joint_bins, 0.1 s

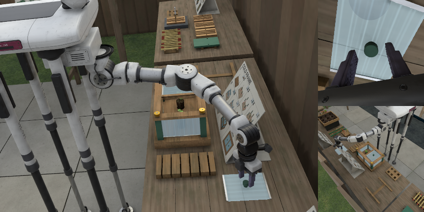R joints 3 87 105 59 84 75 -91, 795 -346 42, 0 -1 -100, 50 -87 1, 46. Torso joints 677. Base. Camera 592 -1275 1058, -9 82 -56, 99 2 -11

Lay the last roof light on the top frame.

129 126 129 126 129 127 129 108 128 128 128 128
